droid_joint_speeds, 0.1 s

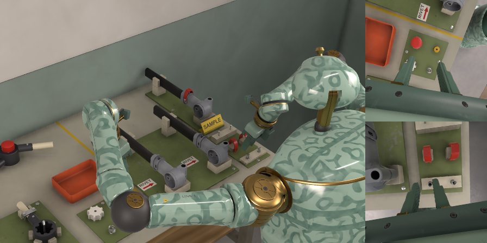R joints 110 36 -96 135 -141 103 60, 433 -105 65, 34 4 -94, 13 -99 1, 26. L joints 124 71 -94 98 -108 117 -94, 496 369 175, 2 -26 -97, -100 -9 0, 45. Torso joints 214. Base. Camera -529 1110 1249, 59 -56 -59, -66 -75 5

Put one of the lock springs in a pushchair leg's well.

[-0.09, 0.04, -0.10, -0.01, -0.11, -0.10, -0.07, 0.77, 0.00, 0.00, 0.00, 0.00, 0.00, 0.00, -0.01, 0.59, 0.000, 0.000, 0.000, 0.00]
